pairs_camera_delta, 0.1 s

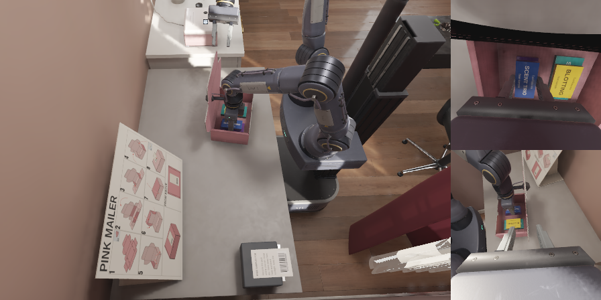R -16 -409 964, -11 96 25, -99 -13 6, 44. L 26 -111 1047, -1 52 86, 14 -85 51, 44. Base. Camera 878, 1 -51 -86

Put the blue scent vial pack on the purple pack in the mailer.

R: position x=+0 y=+0 z=+0 | L: position x=+0 y=+3 z=+5 rotation rx=+0.0 ry=-0.1 rz=-0.1 grip=-6 | base forward=+0 left=+0 turn_left=+0.0
